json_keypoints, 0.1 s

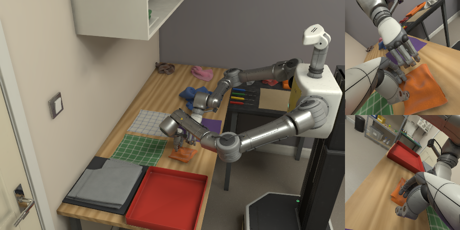R 607 26 56, 0 1 -100, 31 95 1, 33, tips 15 26 134, 25 75 136, 7 75 135, -12 77 132. L 694 84 48, 0 -3 -100, 17 99 -3, 28, tips 15 -27 134, 26 -70 135, 6 -74 135, -11 -74 131. Base. Camera 494 1594 1195, 13 -84 -53, -99 -15 0
{"right": {"points": [607.7, 24.2, 176.4, 599.3, 1.0, 56.1, 615.5, 51.1, 56.8], "thumb": [14.5, 26.2, 134.3], "index": [24.6, 74.9, 135.8], "middle": [6.7, 75.2, 135.1], "ring": [-12.5, 76.5, 131.8]}, "left": {"points": [693.7, 87.6, 167.7, 697.7, 107.9, 47.0, 689.5, 60.2, 48.5], "thumb": [14.8, -27.4, 134.0], "index": [25.6, -70.4, 135.1], "middle": [6.3, -73.7, 135.4], "ring": [-11.4, -74.4, 131.5]}, "base": [0.0, 0.0, 0.000]}

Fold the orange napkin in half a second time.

{"right": {"points": [608.2, 44.4, 170.4, 601.2, 20.5, 50.1, 613.9, 71.9, 50.8], "thumb": [14.4, 26.3, 134.3], "ring": [-11.5, 75.5, 131.8]}, "left": {"points": [694.3, 88.6, 167.5, 700.5, 109.7, 47.0, 691.7, 60.9, 48.2], "thumb": [14.6, -27.2, 133.9], "index": [25.4, -72.6, 135.1], "middle": [6.3, -74.0, 134.6], "ring": [-11.4, -74.3, 131.5]}}
